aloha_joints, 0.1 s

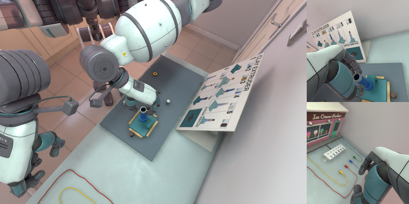R joints 159 38 -105 93 -102 97 -87, 834 -215 259, 0 0 -100, 73 -69 0, 18, tips 24 32 134, 26 85 135, 8 54 93. L joints 155 26 -106 103 91 -109 138, 729 78 170, 0 -2 -100, -37 -93 2, 30, tips 21 -32 153, 33 -83 154, 9 -83 154. Torso joints 275. Camera 959 1 689, -42 22 -88, 36 93 6
[2.710, 0.452, -1.853, 1.790, 1.586, -1.904, 2.400, 0.25, 0.021, -0.032, 0.153, 0.033, -0.083, 0.154, 0.009, -0.083, 0.154, 2.768, 0.667, -1.841, 1.629, -1.781, 1.684, -1.525, 0.15, 0.024, 0.032, 0.134, 0.026, 0.085, 0.135, 0.008, 0.054, 0.093, 0.275]

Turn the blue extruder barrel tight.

[2.772, 0.326, -2.003, 1.603, 1.899, -1.967, 2.789, 0.26, 0.021, -0.032, 0.153, 0.033, -0.083, 0.154, 0.009, -0.083, 0.154, 2.768, 0.668, -1.841, 1.631, -1.781, 1.685, -1.524, 0.15, 0.024, 0.031, 0.134, 0.025, 0.085, 0.135, 0.008, 0.054, 0.093, 0.275]
